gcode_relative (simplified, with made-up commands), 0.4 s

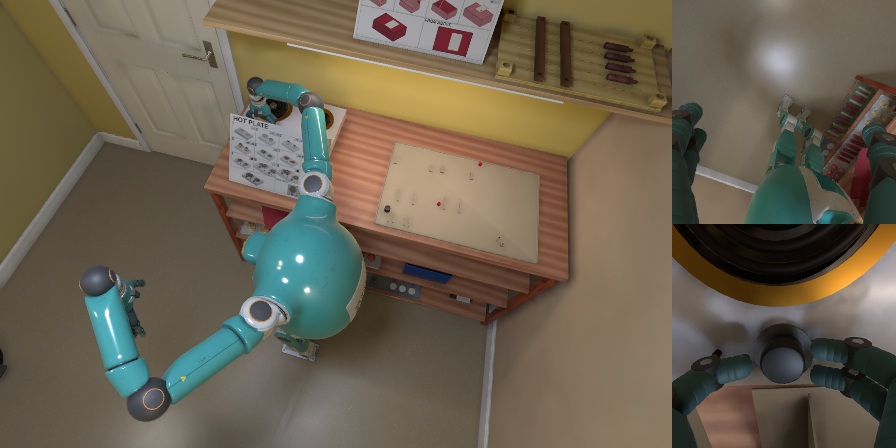R 438 -620 944, 3 -2 -100, -100 -4 -3, 42, tips 0 -32 129, 12 27 130, -12 27 130. L 361 320 1190, 0 0 -100, 47 -88 0, 126, tips 0 75 145, 12 -74 147, -12 -74 147. Base. Camera -239 431 2313, 13 -45 -89, -94 -33 3

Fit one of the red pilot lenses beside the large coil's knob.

T1 G91 G1 X0.1 Y0.1 Z36.4 A0.0 B0.0 C0.0 S35.6
T1 M100 (thumb) 0.0 6.1 -0.7
T1 M100 (index) 0.0 -0.8 -0.3
T1 M100 (middle) 0.0 -0.6 0.3
